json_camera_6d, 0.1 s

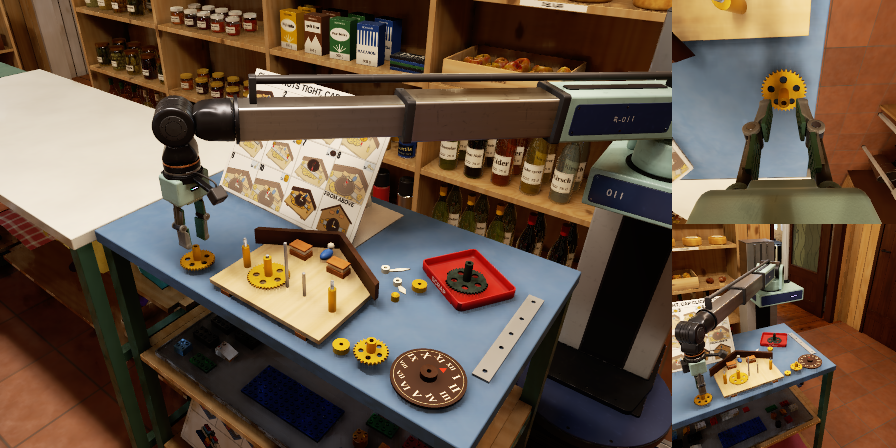R -269 22 1007, 0 85 53, -61 41 -67, 28. Base. Camera 621, 0 -85 -53
{"arm": {"position": [-0.269, 0.022, 1.007], "rotation": [0.792, 0.323, -0.518, -0.611, 0.414, -0.675], "gripper": 0.028}, "base": [0.000, 0.000, 0.000]}

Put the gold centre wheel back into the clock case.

{"arm": {"position": [-0.269, 0.026, 1.010], "rotation": [0.791, 0.324, -0.518, -0.611, 0.413, -0.675], "gripper": 0.028}, "base": [0.000, 0.000, 0.000]}
